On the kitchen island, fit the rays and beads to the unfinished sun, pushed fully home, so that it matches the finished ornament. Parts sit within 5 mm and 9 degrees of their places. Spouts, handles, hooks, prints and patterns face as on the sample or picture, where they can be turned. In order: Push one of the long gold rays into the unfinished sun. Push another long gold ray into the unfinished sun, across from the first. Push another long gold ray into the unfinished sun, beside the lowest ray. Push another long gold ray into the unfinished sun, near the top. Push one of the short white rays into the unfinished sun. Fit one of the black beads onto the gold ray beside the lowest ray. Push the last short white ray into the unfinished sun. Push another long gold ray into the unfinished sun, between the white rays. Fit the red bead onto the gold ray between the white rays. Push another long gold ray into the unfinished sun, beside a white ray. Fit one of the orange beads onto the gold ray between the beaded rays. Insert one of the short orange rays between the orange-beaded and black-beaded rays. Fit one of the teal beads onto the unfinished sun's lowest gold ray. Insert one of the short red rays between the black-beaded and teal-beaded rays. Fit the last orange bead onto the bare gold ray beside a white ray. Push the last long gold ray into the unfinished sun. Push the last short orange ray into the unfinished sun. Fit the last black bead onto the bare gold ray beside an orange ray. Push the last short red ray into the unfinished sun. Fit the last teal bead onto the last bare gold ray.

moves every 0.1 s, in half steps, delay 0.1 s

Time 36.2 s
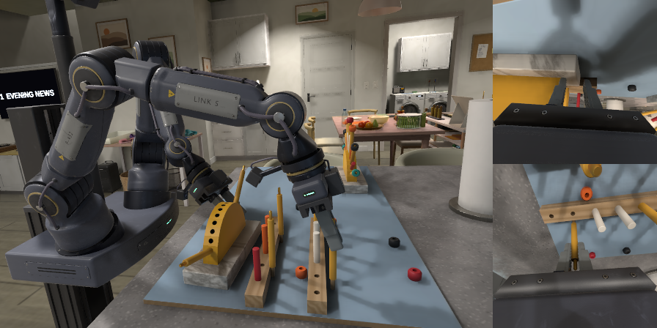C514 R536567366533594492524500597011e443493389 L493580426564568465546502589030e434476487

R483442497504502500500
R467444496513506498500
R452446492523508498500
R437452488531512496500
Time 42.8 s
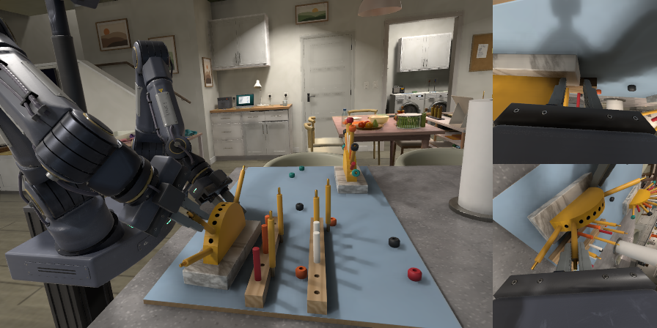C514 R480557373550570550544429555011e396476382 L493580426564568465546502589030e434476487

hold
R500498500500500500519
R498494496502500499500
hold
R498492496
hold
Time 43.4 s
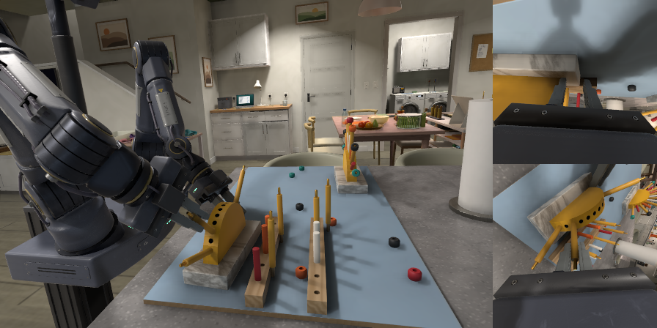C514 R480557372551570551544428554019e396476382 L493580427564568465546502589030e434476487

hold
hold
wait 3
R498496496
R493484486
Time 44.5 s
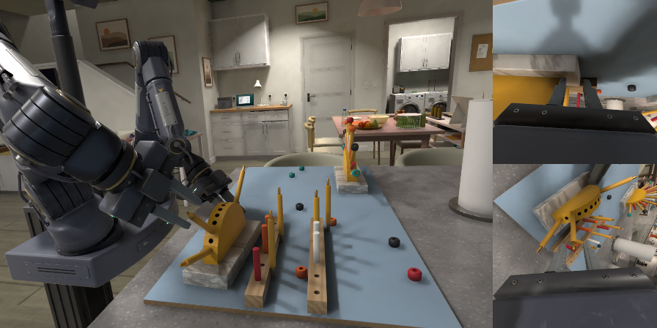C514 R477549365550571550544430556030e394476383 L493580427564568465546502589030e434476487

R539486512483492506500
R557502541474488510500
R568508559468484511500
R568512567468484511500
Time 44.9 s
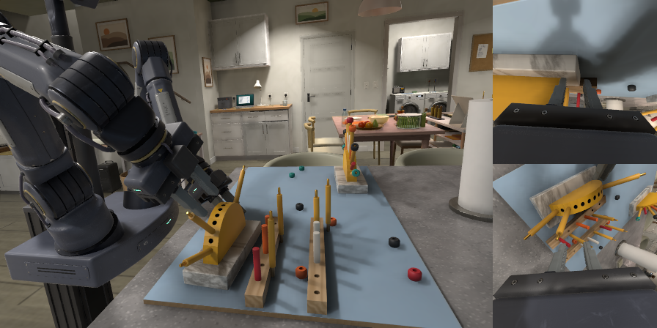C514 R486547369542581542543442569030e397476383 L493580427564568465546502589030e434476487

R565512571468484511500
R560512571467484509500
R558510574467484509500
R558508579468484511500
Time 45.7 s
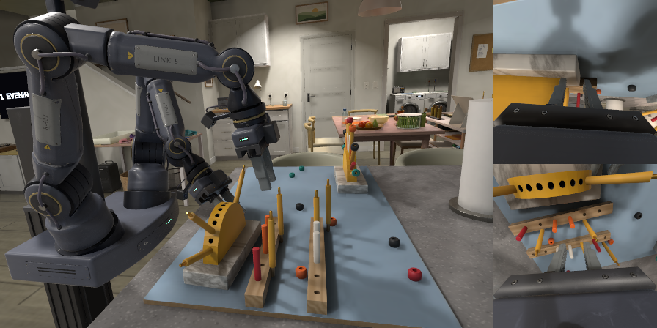C514 R512551400520598505529489595030e422479391 L493580427564568465546502589030e434476487

R529514551485492505500
R516518528492496502500
R506518513
R502510504
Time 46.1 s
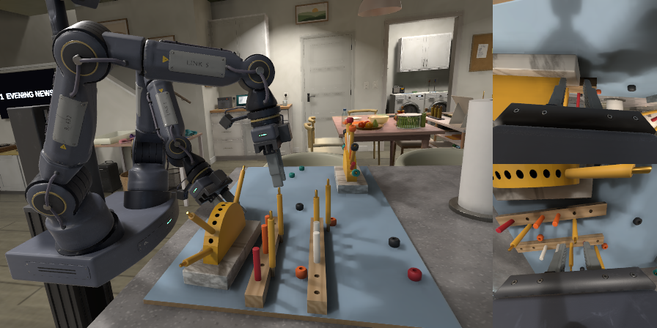C514 R517554409517598496524500597030e432481399 L493580427564568465546502589030e434476487

hold
hold
R497522499
R497542499
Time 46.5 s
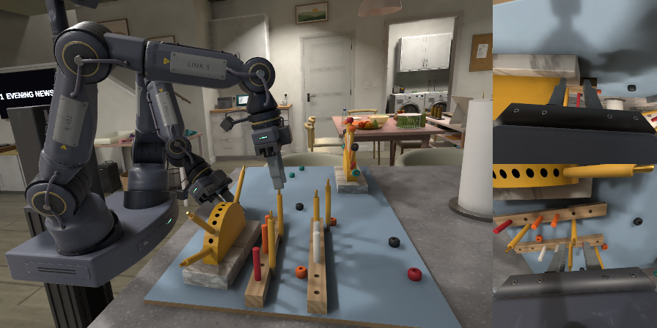C514 R518555409517598496524500597030e432481399 L493580427564568465546502589030e434476487

R497552499501500502500
R498550501
R498540501
R501522502
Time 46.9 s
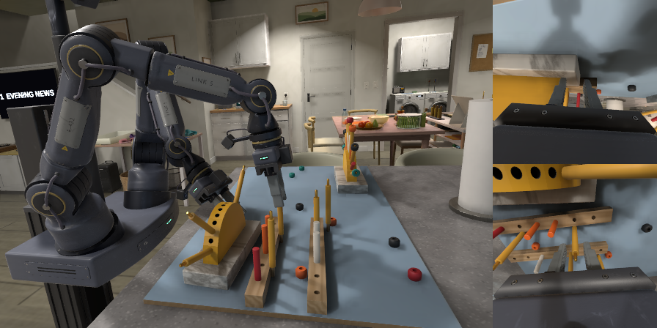C514 R517565409516599496524500597030e434483398 L493580427564568465546502589030e434476487

R501508502
R498504501
hold
hold
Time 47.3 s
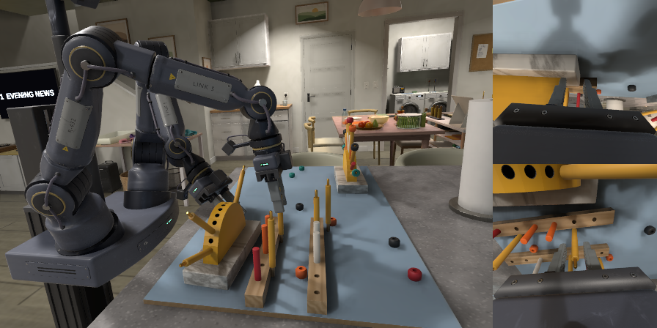C514 R517568409516599496524500597030e435484398 L493580427564568465546502589030e434476487

R500498500500500500470
hold
hold
hold
hold
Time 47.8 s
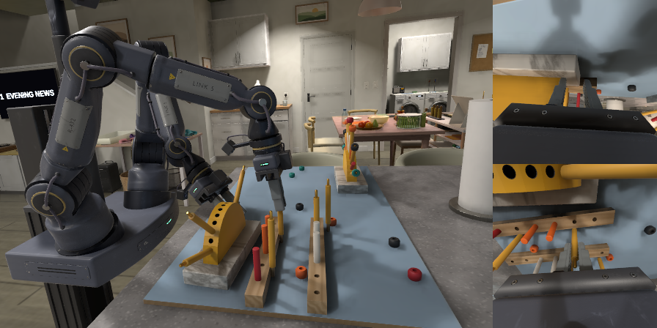C514 R517568409516599496524500597011e435484398 L493580427564568465546502589030e434476487

hold
R499498503
R499482503
R498464501
R496448502496498502500
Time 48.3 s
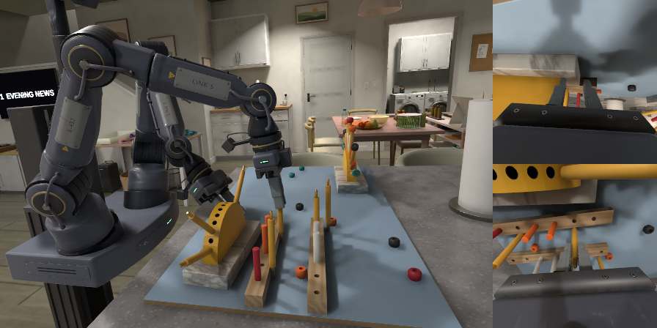C514 R517566409516599496524500597011e435483398 L493580427564568465546502589030e434476487

R491440504492496502500
R472444511485492505500
R452450516476488509500
R441454519470486512500
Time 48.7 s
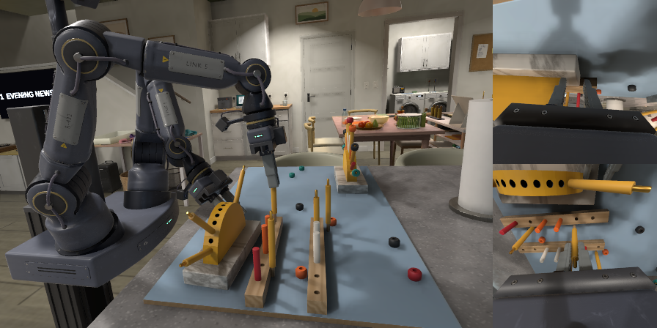C514 R513554410514598489520508598011e431480400 L493580427564568465546502589030e434476487

R434450520468486513500
R434450520471486514500
R440452522473486513500
R450464520478490510500
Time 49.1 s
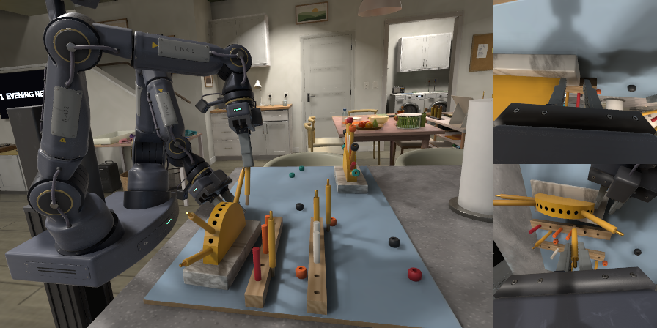C514 R501545414508595471509528595011e424475406 L493580427564568465546502589030e434476487

R460478514486494507500
R478498504
R491514495
R499512494500500500500
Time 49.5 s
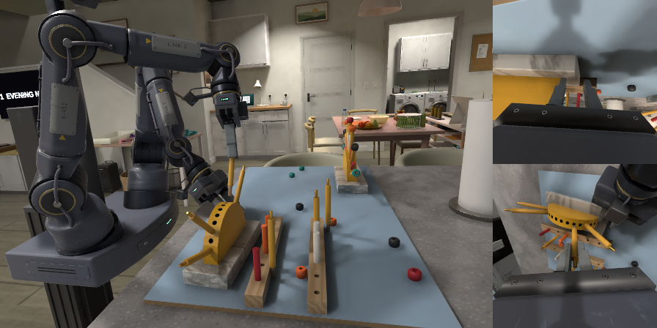C514 R492540417505592461502539592011e420473408 L493580427564568465546502589030e434476487

hold
hold
R500502500
R500504500
R501506497
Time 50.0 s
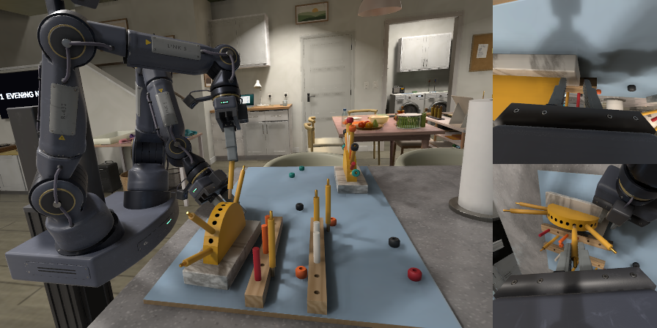C514 R492542417505592461502539592011e420473407 L493580427564568465546502589030e434476487

R500508496
R500510496
R498510496
R498510496
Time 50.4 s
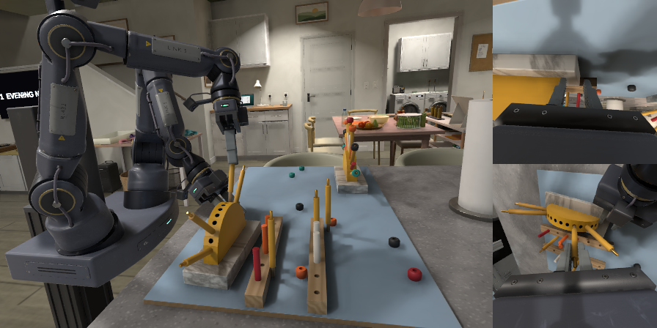C514 R492543416505592461502539592011e420473407 L493580427564568465546502589030e434476487

R498512496
R499516494
R498520492
R498526490
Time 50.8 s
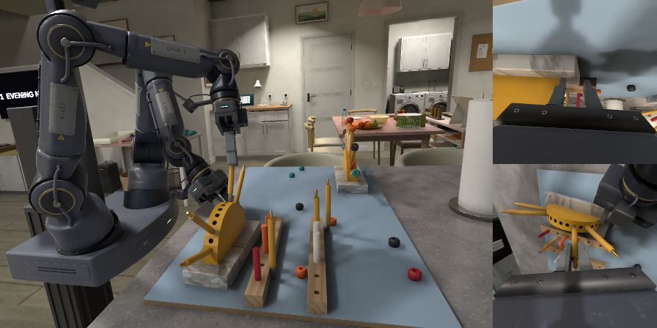C514 R492544416506592460502540592011e420473407 L493580427564568465546502589030e434476487

R498530487
R498534486
R499534483 L499530503
R499536483
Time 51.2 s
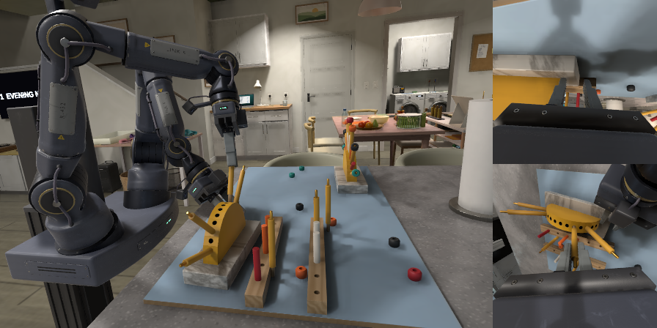C514 R492545416506591460502540592011e420473407 L493580427564568465546502589030e434476487

R499536483
R497536484
R497536484
R498536481
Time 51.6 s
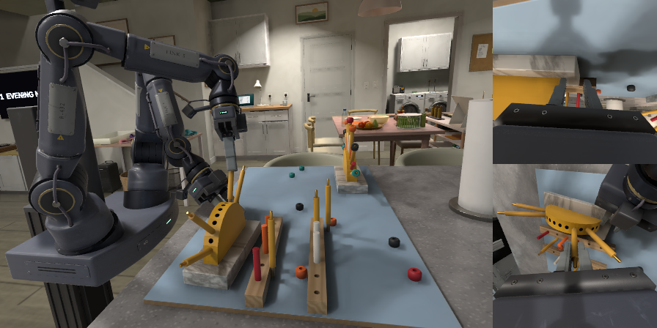C514 R492547415506591460502540592011e420473407 L493580427564568465546502589030e434476487

R498536481
R499534483
R498536481
R498540481
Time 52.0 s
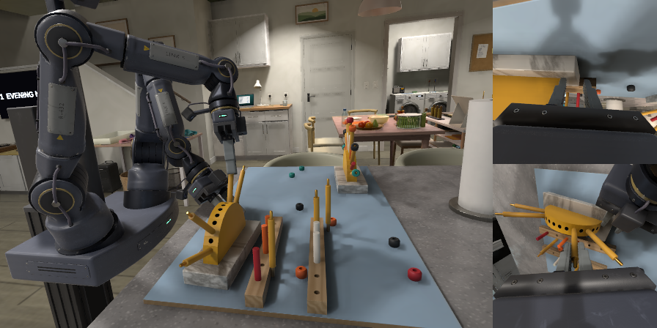C514 R491548414506592460502540592011e420473406 L493580427564568465546502589030e434476487

R503502496501500502500 L501532502
hold
hold
hold
hold
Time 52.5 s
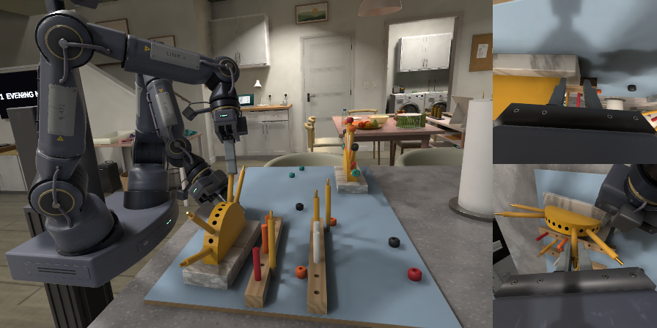C514 R492548414505592461502539592011e420474406 L493580426564568465546502589030e434476487

hold
R500500500
R500498500
R501496502
hold
hold
R500500500500500500500
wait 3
R500500500500500500519
R501498502
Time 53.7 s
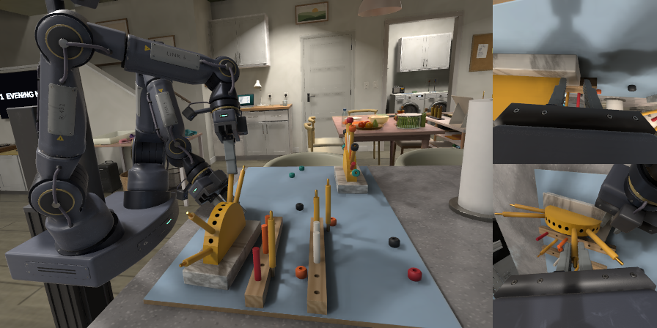C514 R492548414505592461502539592011e420473406 L493580426564568465546502589030e434476487

R501496502
hold
hold
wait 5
R501494502
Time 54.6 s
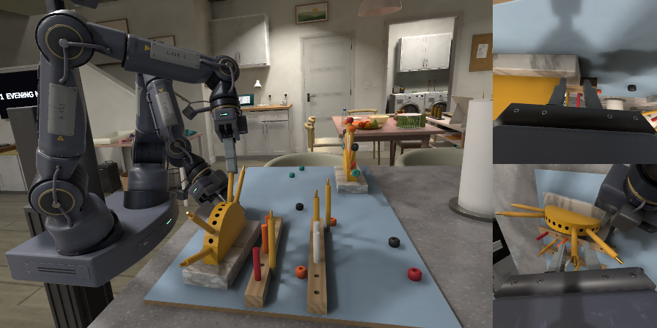C514 R492548414505592461502539592030e420473406 L493580426564568465546502589030e434476487

R502480508
R507476510
R519492498503498501500
R536512483509494500500
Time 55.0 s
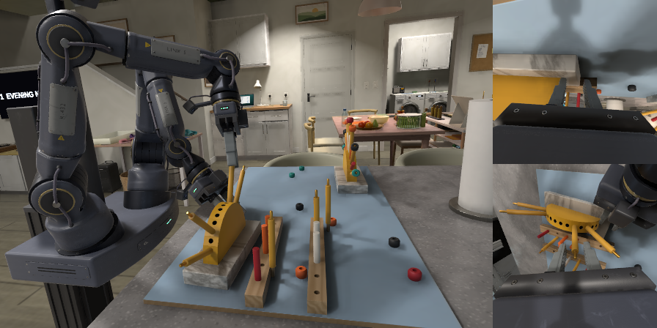C514 R493544415506592461502539592030e420473407 L493580426564568465546502589030e434476487

R555532467516488497500
R569540458522482496500
R578540454525480497500
R584536453527480496500
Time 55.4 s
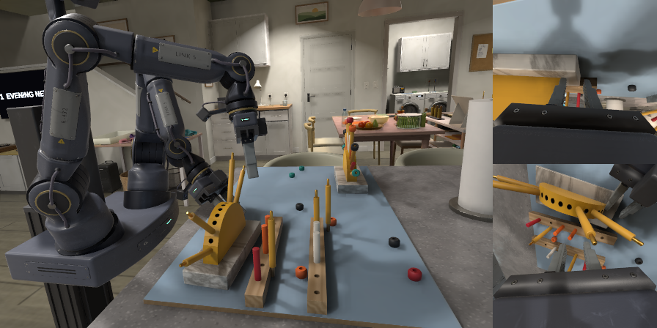C514 R505551408510596474493526596030e425476403 L493580426564568465546502589030e434476487

R587532454526478494500
R584530453526478494500
R573530454524482495500
R562530457521486497500
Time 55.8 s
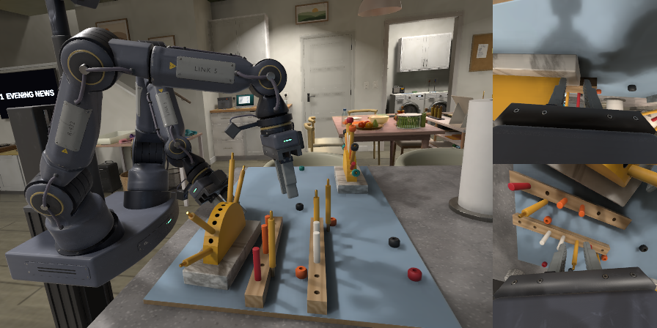C514 R523558398515599495478508597030e436485396 L493580426564568465546502589030e434476487

R549532463513490498500 L497530508
R535532472505494497500
R521526483
R509518491
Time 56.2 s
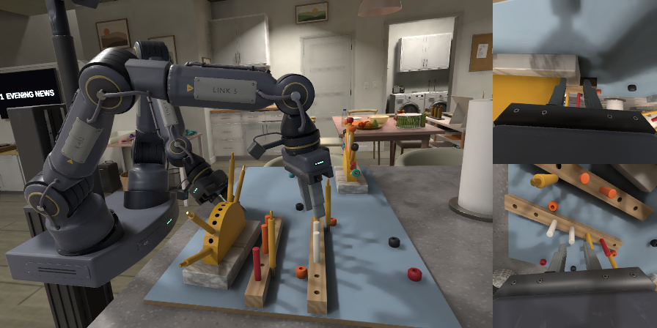C514 R532564391516599505472500596030e445495390 L493580426564568465546502589030e434476487

R502508499
R498502501
hold
hold
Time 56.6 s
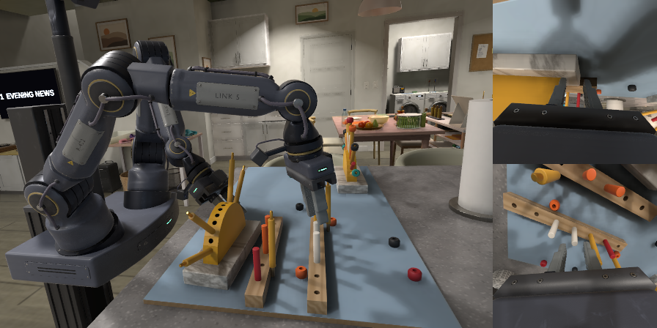C514 R533567390517598505472500596030e446496389 L493580426564568465546502589030e434476487

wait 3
R498498501
hold
hold
R499514503
R499528503
R498536501501500502500
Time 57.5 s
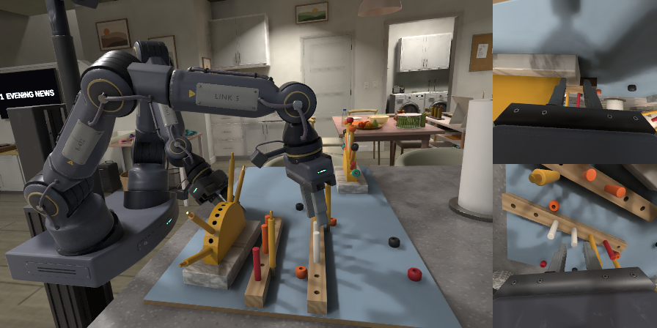C514 R533568390517598504472500596030e446496389 L493580426564568465546502589030e434476487

R497534499
R500526500
R500516500
hold
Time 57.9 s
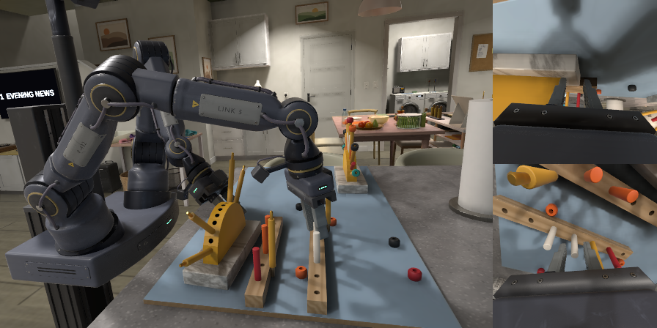C514 R533575390516599505472500596030e448498389 L493580426564568465546502589030e434476487

hold
hold
R499500503500500500470
hold
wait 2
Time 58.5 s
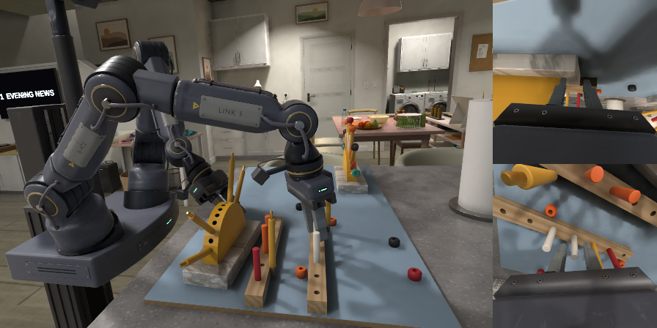C514 R533576390516599505472500596029e448499389 L493580426564568465546502589030e434476487

hold
R498498501
R498488501
R498472501
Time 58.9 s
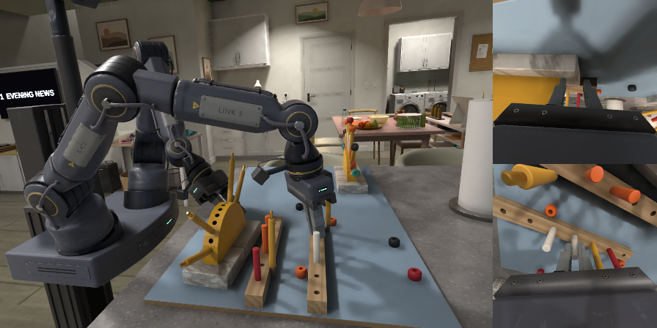C514 R533575390516599505472500596011e448499389 L493580426564568465546502589030e434476487

R493456503
R481448511498496501500
R461442521496490502500
R443438529493480503500
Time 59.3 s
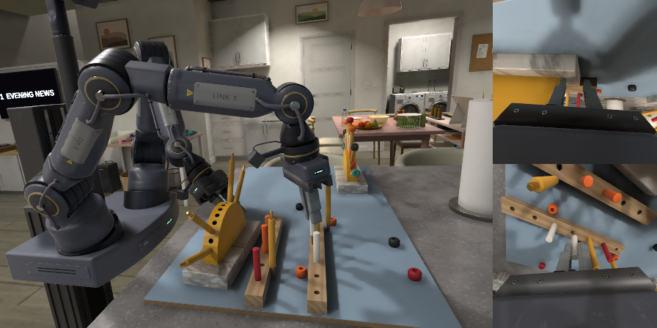C514 R530566391516599504470501595011e445495389 L493580426564568465546502589030e434476487

R429440536490474507500
R420442541488472508500
R413448541488470508500
R411452540488470508500
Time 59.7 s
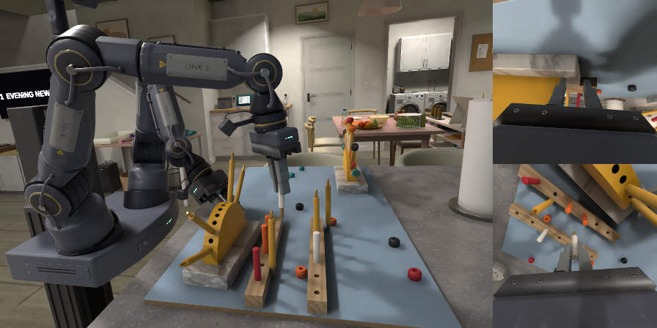C514 R515553399512599500453506588011e433485392 L493580426564568465546502589030e434476487

R409456537488472508500
R413462531488474508500
R423472524492478506500
R440486518495486504500
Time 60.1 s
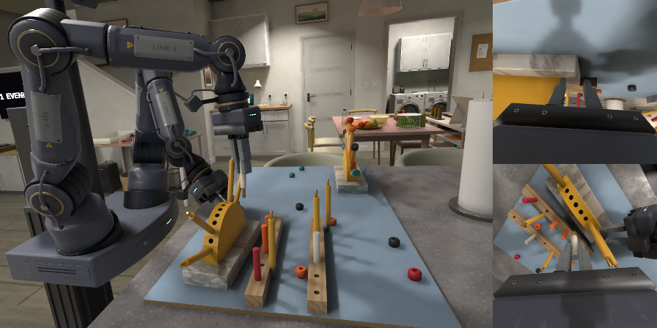C514 R498545405508599494437510577011e418476393 L493580426564568465546502589030e434476487

R461502507
R482516500
R495518498
R500510500500500500500
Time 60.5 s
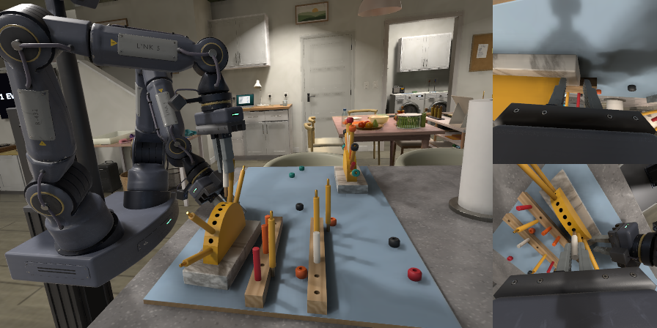C514 R489546407506599492432510573011e411474393 L493580426564568465546502589030e434476487

hold
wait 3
R502500499
hold
hold
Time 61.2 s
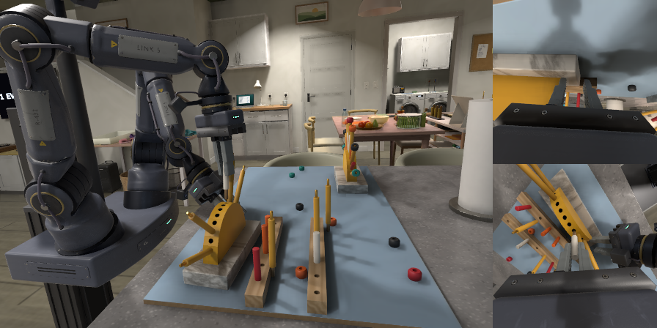C514 R489546407507599492432510573011e411474393 L493580426564568465546502589030e434476487

hold
R500502500
R502506499498500501500
R501508497
R499510498499500503500
R499510498
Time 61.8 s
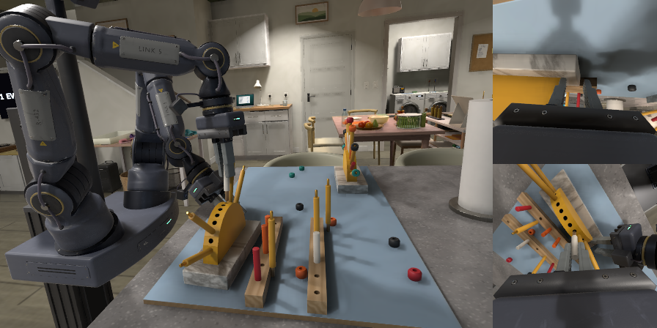C514 R489547407506599491432511573011e411474393 L493580426564568465546502589030e434476487

R500512500
R500512500
R499514498
R499520498
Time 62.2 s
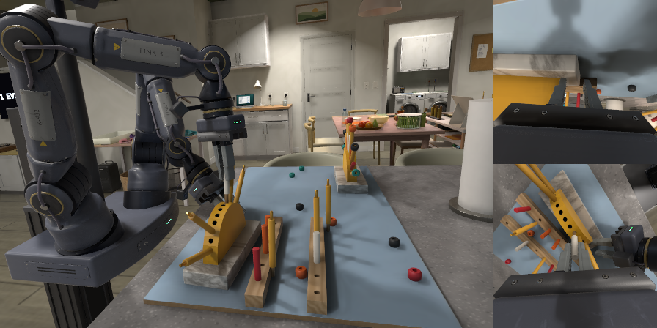C514 R489549407506599491432510573011e412474393 L493580427564568465546502589030e434476487

R500524496
R500528496 L498530505
R499530494
R499532494
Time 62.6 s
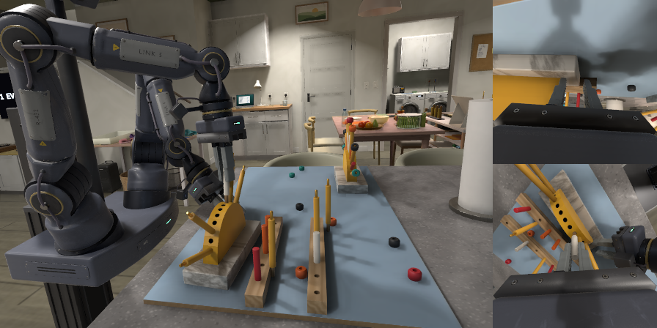C514 R489550407506599491432511573011e412475393 L493580427564568465546502589030e434476487

R499532494
R500532496
R499530494
R499530494
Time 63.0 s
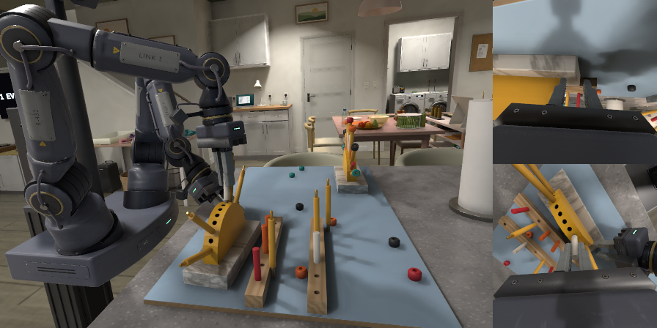C514 R489552406506599491432511573011e412475392 L493580427564568465546502589030e434476487

R499530494
R499532494
R499534494
R498538492
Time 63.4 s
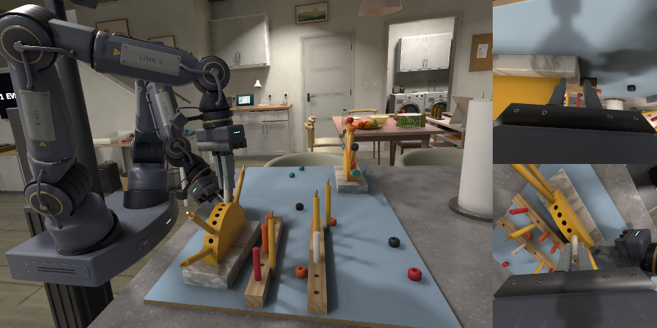C514 R489554406506599491432511573011e413475392 L493580427564568465546502589030e434476487

R498540492
R504502498500500500500
R502502499501500502500 L500532504
hold
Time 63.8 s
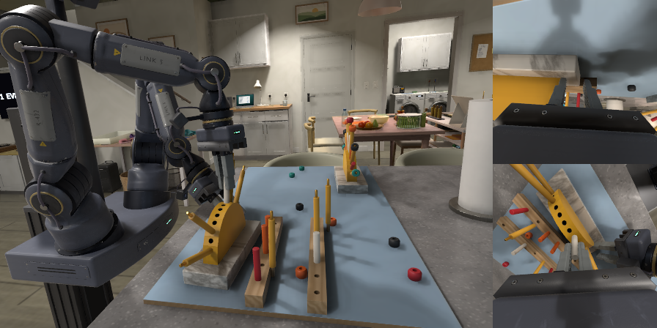C514 R489554406506599491432510573011e412475392 L493580426564568465546502589030e434476487

hold
hold
hold
R500500500
R500496500
hold
hold
R500500500
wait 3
